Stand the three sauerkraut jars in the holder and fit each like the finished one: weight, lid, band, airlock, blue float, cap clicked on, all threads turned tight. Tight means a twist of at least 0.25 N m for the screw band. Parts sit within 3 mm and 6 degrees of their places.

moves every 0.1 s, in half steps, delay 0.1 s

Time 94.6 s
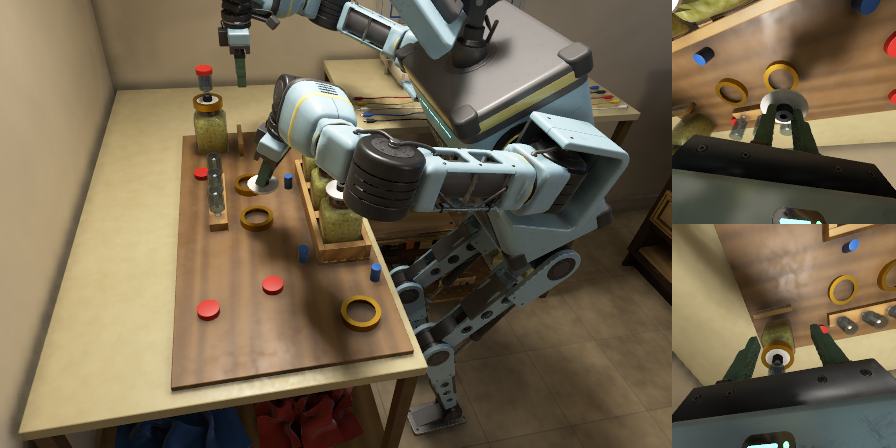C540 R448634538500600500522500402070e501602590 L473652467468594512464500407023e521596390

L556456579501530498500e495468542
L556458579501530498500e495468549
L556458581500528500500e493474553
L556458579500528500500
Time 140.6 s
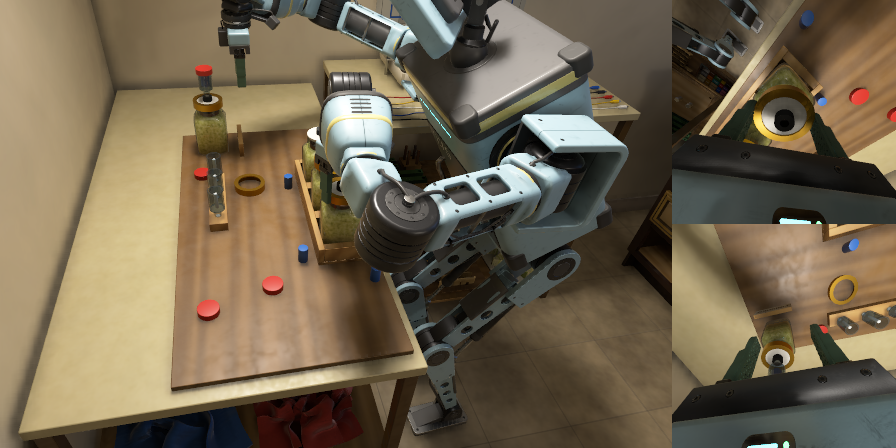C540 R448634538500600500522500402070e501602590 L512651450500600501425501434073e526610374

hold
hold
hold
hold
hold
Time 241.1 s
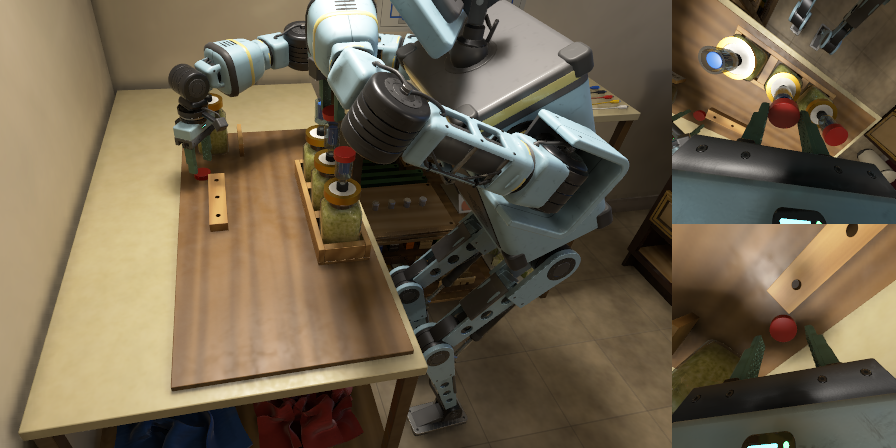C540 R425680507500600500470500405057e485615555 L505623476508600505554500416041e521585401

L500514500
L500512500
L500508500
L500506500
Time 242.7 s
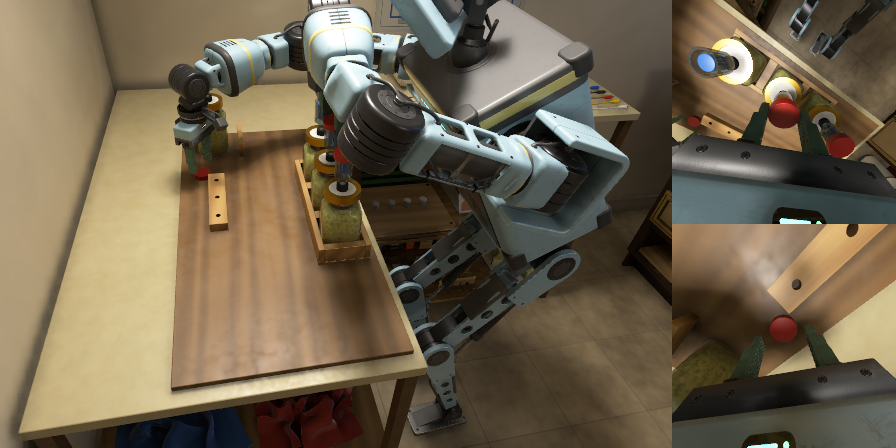C540 R425680507500600500470500405057e485615555 L506627477507600505554500416041e521587400

L500502500495500509500
L500502500495500509500
L500502500492500510500
L500502500492500510500
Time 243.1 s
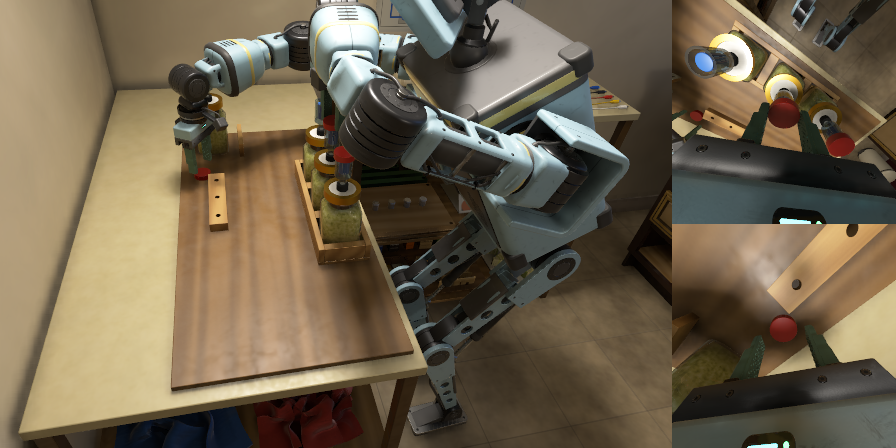C540 R425679507500600500470500405057e485615555 L506627477499600500554500416041e521585402

L500502500495500509500
L500502500495500509500
L500502500
L498502499
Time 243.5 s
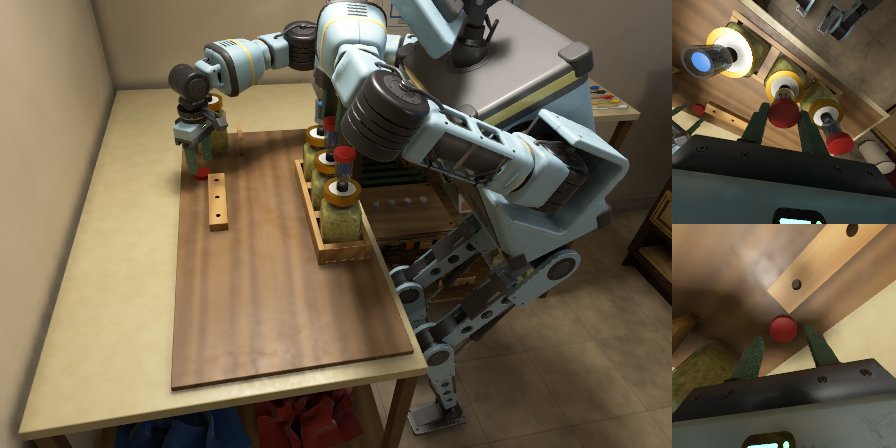C540 R425679507500600500470500405057e485615555 L506628477494600497554501416041e522583403

hold
hold
hold
hold
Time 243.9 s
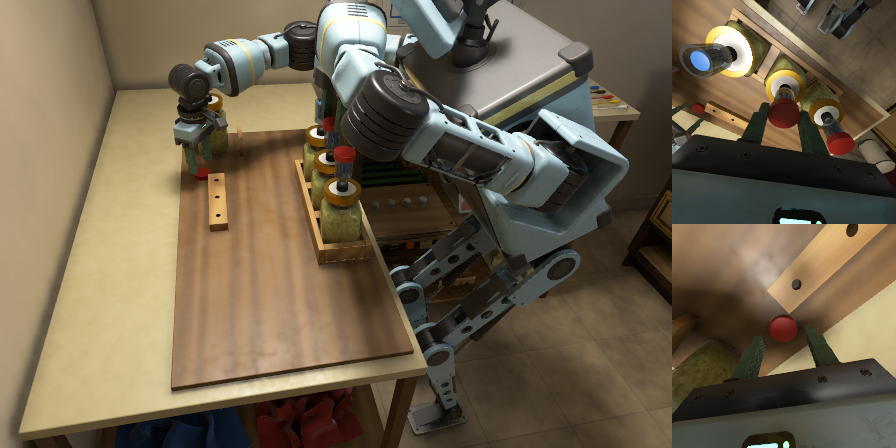C540 R425679507500600500470500405057e485615555 L506628477494600497554501416041e522583403

L500504500e502496501
L500510500e502496501
L500512500
L500514500
L500520500
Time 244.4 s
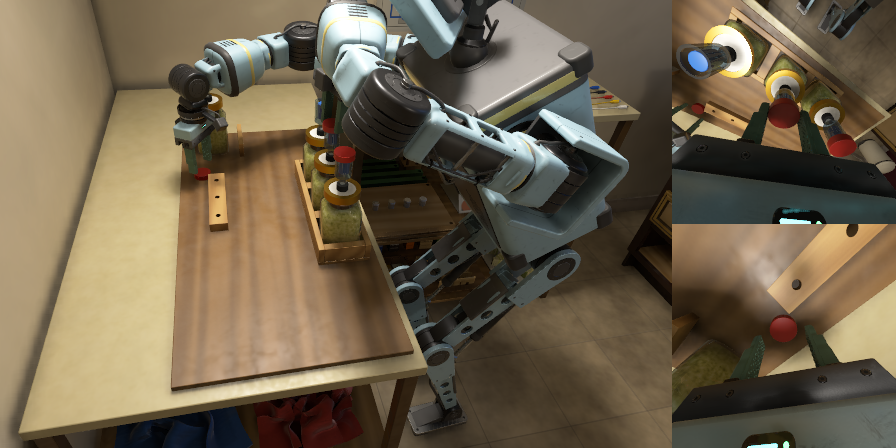C540 R425679507500600500470500405057e485615555 L506629477494600497554501416041e522583402

L500522500
hold
hold
L499512497
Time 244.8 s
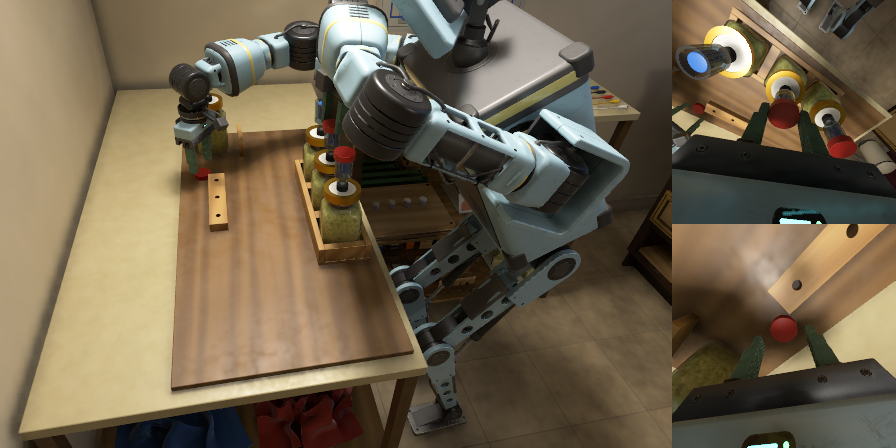C540 R425679507500600500470500405057e485616555 L506629477494600498554501416041e522583402

L501504498498502499512
L500502500
hold
hold
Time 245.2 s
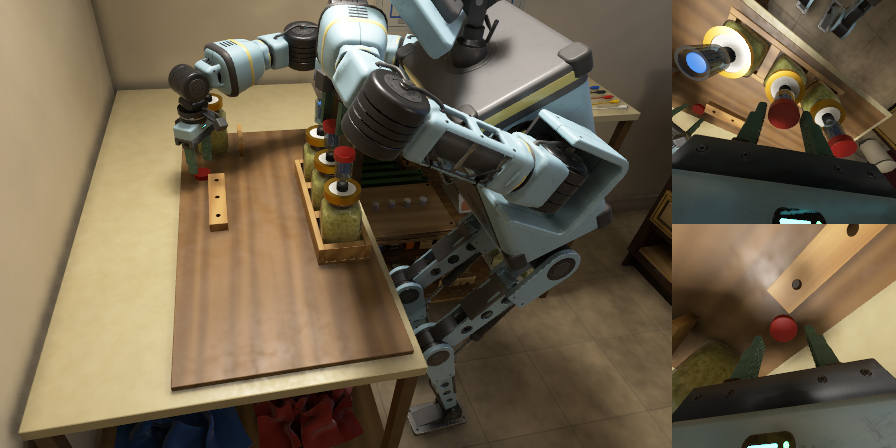C540 R425680507500600500470500405057e485616555 L506629477494600497553501415053e522583402

hold
hold
R502516501
R502532501
R500534500
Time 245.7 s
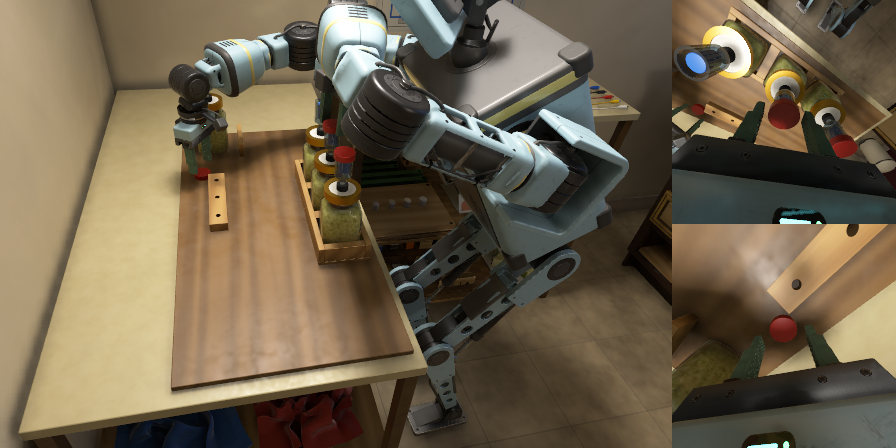C540 R425682507500600500470500405057e485617555 L506629477494600497553501415053e522583403

R500526500
R501516498
R500504500
hold
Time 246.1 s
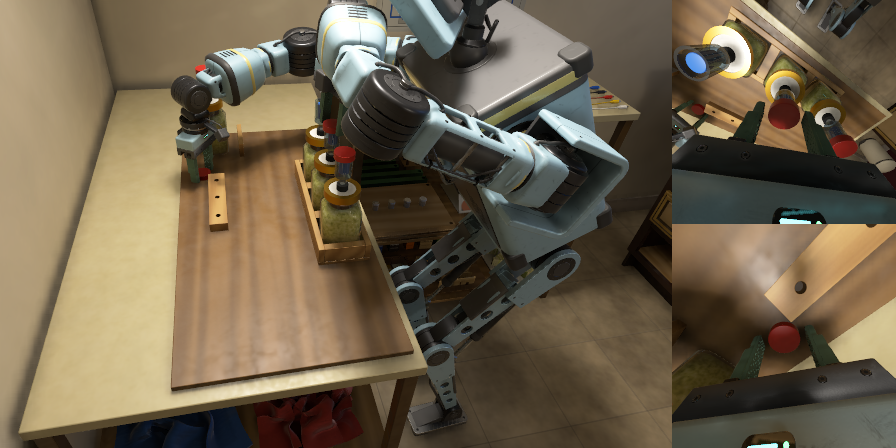C540 R425687507500600500470500405057e485619554 L506629477494600497553501415053e522583403

R500500500502500501470
hold
hold
hold
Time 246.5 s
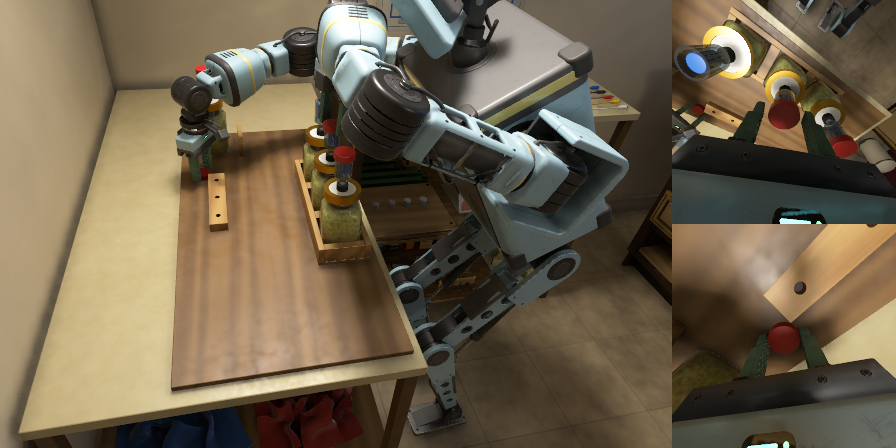C540 R425687507500600500470500405040e485619554 L506629477494600497553501415053e522583403

hold
hold
R500482500 L500476500
R500462500 L497452495501500498505
R504440501e500464506 L488442473501502496500
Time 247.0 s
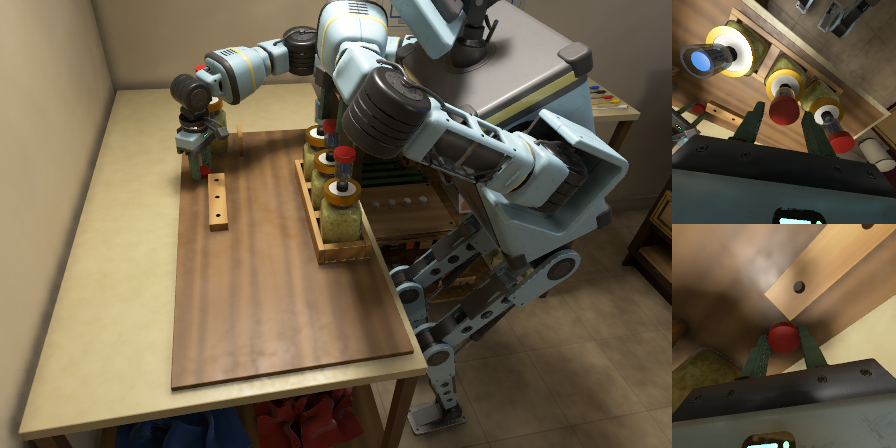C540 R425682507500600500470500405040e485617555 L505624476494600497553500415058e523581403

R511424499e504458514 L476444446501504496507
R530416497e510454533 L468448424503506497500
R552420496e513454544 L462454416504506495505e524490445
R566426496e516458549 L462462418502506494500e524492453
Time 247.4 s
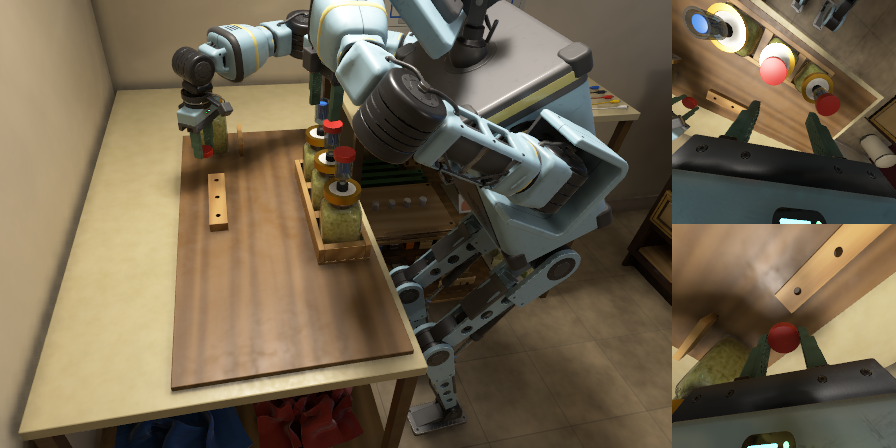C540 R431665507499600500470500405040e487607561 L498613461497600499550501413070e527579392

R577432496e518462548 L464470423501506496500e523490461
R582436495e519466544 L472486438501504498500e523486469
R582438493e519468540 L482500458501502498500e516492478
R584442494499500497500e520470534 L490504480e503500490
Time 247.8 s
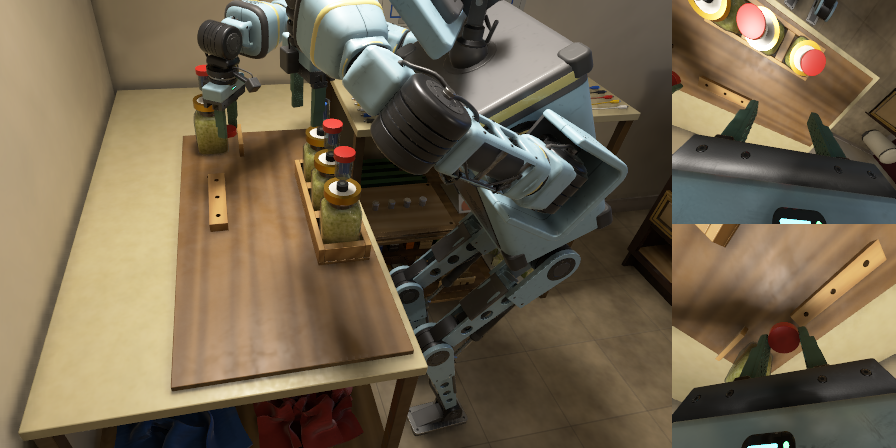C540 R451649506499600500470500405040e491599571 L492609447500600501547500412070e531577385

R586444494
R586442494
R586442494
R586442494
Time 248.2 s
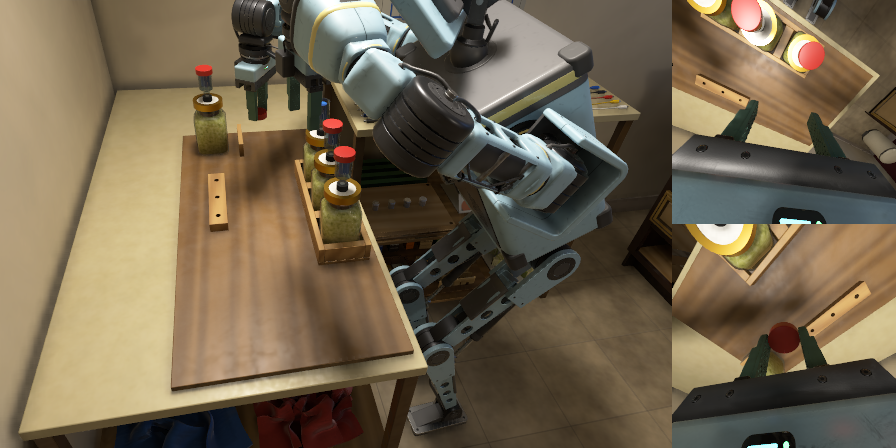C540 R470636505500600500470500405040e495593577 L492609447500600500547500412070e531577385

R586442494e519464513
R584442494e519460506
R584442494e518462504
R582444495
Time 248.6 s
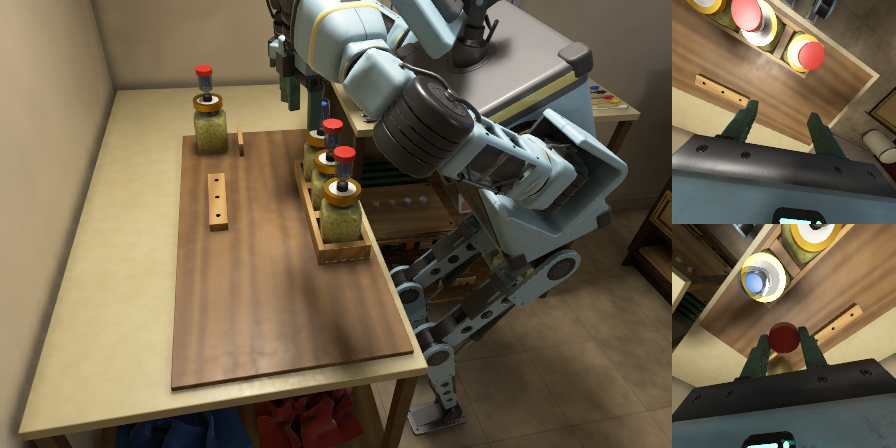C540 R488623504499600500470500405040e500585579 L492609447500600500547500412070e531577385

R575450495
R558460496
R541474497
R522496497
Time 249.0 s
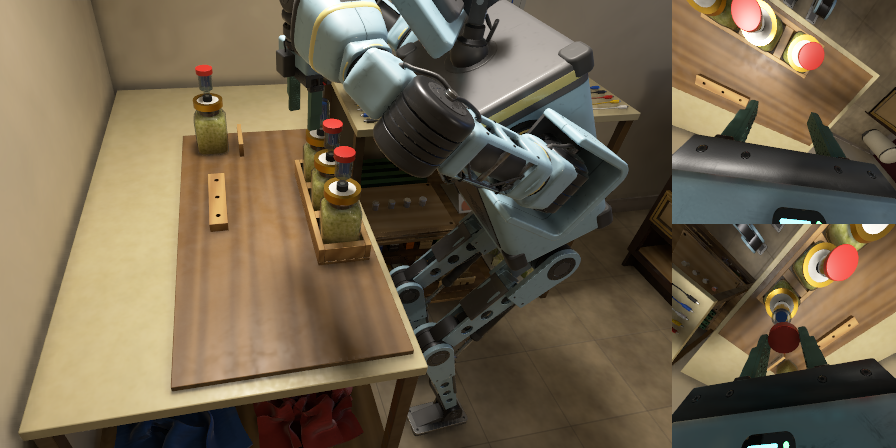C540 R500615503500600500470500405040e502579579 L492609447500600500547500412070e531577385

R507516498 L500500500
R498520499
R498514499
hold
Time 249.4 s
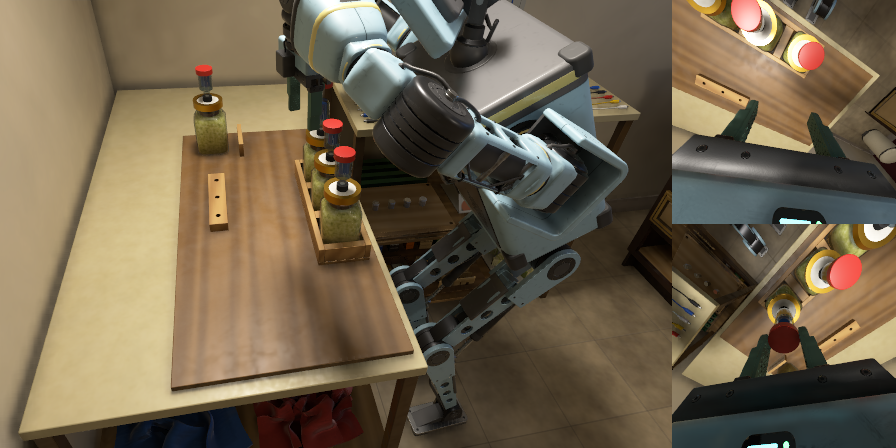C540 R500619503500600500470500405040e502581579 L492609447500600500547500412070e531577385

hold
hold
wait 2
R498510499
R497520501
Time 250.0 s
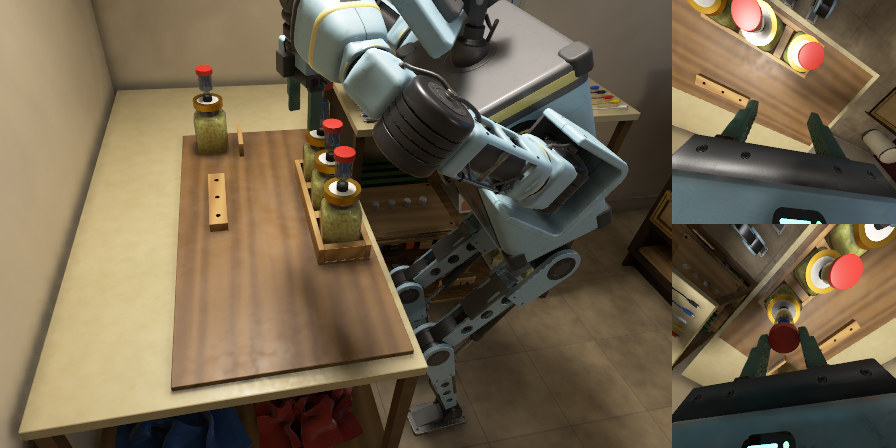C540 R500620503500600500470500405040e501581579 L492609447500600500547500412070e531577385

R497528501
R498530499
R500528500
R500522500e501504504
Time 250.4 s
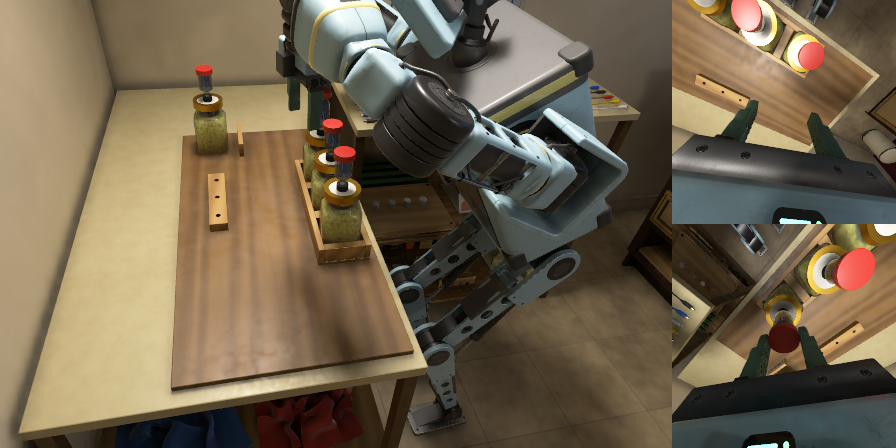C540 R500626503500600500470500405040e500584580 L492609447500600500547500412070e531577385

R500516500
R500508500
R500506500
hold
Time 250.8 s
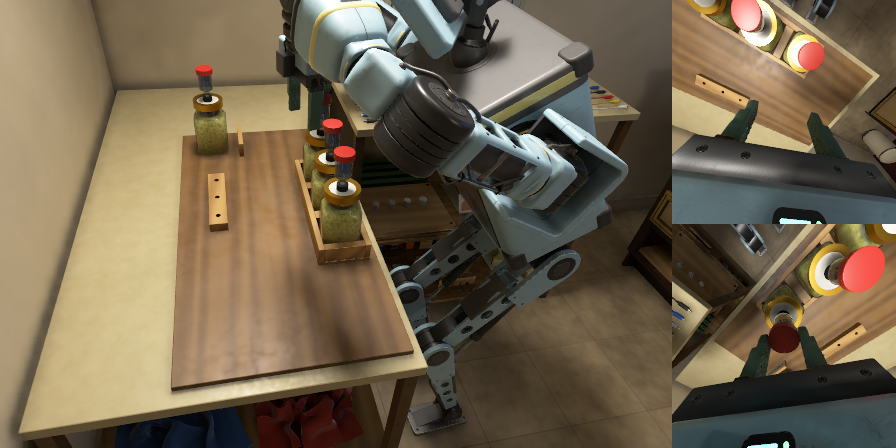C540 R500628503500600500470500405040e501584580 L492609447500600500547500412070e531577385

hold
R498498499
R498492499
R500490500
